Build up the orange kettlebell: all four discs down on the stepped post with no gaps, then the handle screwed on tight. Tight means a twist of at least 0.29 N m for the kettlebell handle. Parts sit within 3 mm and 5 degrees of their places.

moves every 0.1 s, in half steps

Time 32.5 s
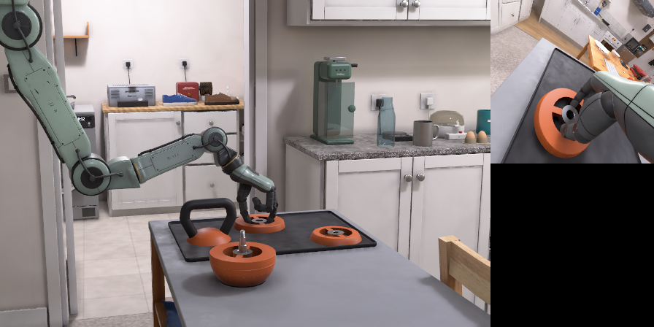C511 R508628706502600500600498498025t520526648i520587650m508553590r487548580e397588674

R500512500
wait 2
Rt500499500i500498500
Ri500496500
hold
Rt500505500i500496500
Rt501518496i502484496m500500497r500501497
Rt502530492i504472492m500500496r500500496
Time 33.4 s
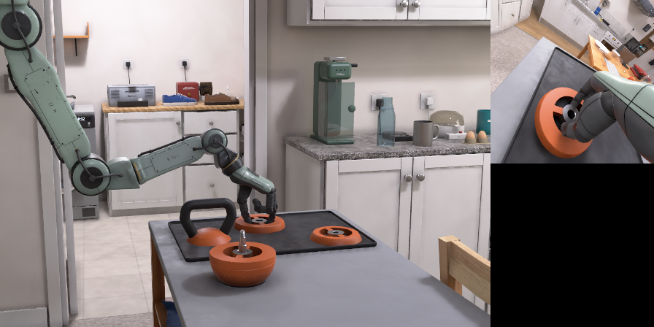C511 R508629706502600501600498498021t520529648i520585650m508552588r487549578e397588674

Rt503532490i505468490
Rt503533490i506467489m500500496r500500497
Rm500500496r500500497
Rm500500496r500500497
Rm500500496r500500497
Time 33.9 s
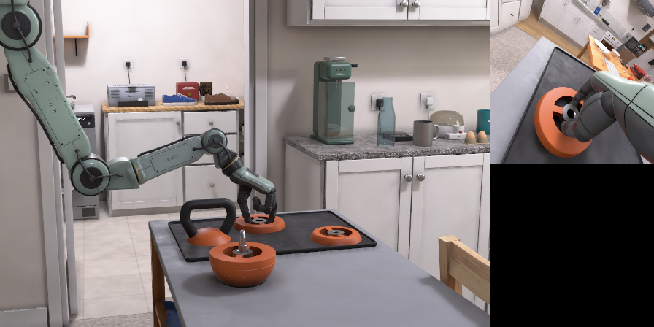C511 R508629705502600501600498498020t521530648i521584650m508553582r487549573e397588674

R500500502m500500496r500501497
R500496502
R500492502m500500497r500501497
R500490502
R500486502m500501498r500501498
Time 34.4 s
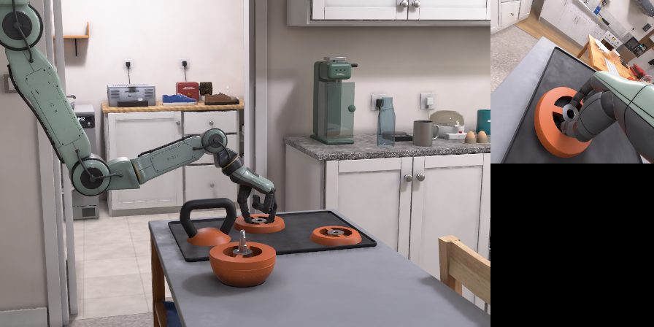C511 R508628706501600500600499498020t520530648i522584650m508553577r487550569e397589674

R500484500
R502482500m500501499r500502499
R502480500
R500476500
R498472500
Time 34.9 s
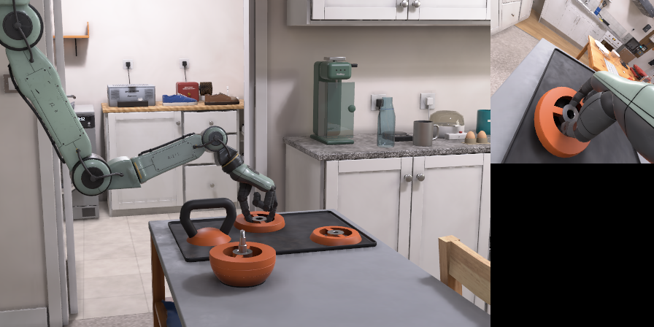C511 R508627706501600500600499498021t520529649i522584650m508554576r487552568e397588674

R498466500t505533489
R500448498
R499440496
R498434491
R495430485
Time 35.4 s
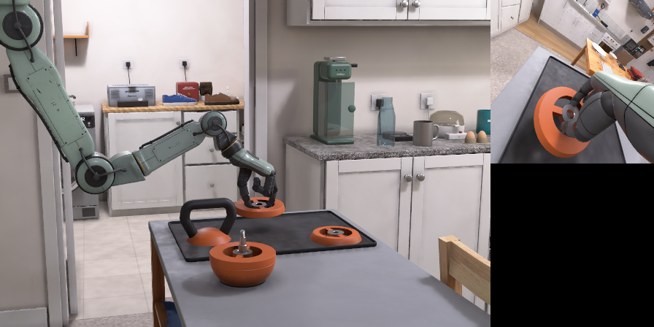C511 R508615705502600500600498498021t521529649i522584650m508554576r487552568e399587674

R495420474
R494418460
R491418443
R488422428
R487432414
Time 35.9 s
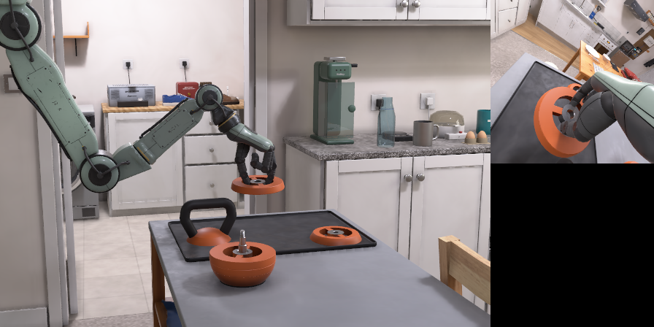C511 R507595690502600501600498498021t521529649i522584650m508554576r487552568e404586671

R486444407
R485454403
R484464401
R484472399
R485478397
